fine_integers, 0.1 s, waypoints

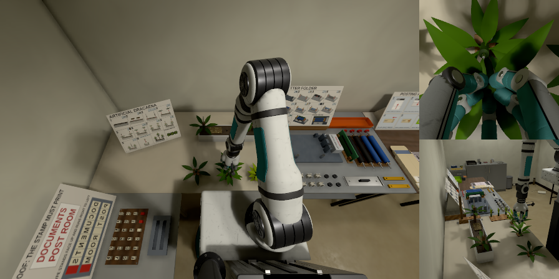R 406 67 144, 1 0 -100, 80 60 0, 12, tips 0 -15 146, 14 -5 146, 8 11 145, -8 11 146, -14 -4 145. Base. Head 0 57. Camera 12 187 1048, 54 0 -84, 0 -100 0
40584,6743,14427,13968,28090,40,1221,0,-1477,14578,1354,-461,14588,769,1109,14518,-821,1140,14609,-1358,-448,14522,0,0,0,-8,10004

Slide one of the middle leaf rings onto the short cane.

46586,9738,18427,14238,27970,-22,0,0,-670,14148,224,15,13936,193,246,13942,-57,62,13845,-333,-153,13942,-14,-4,4,23,10002
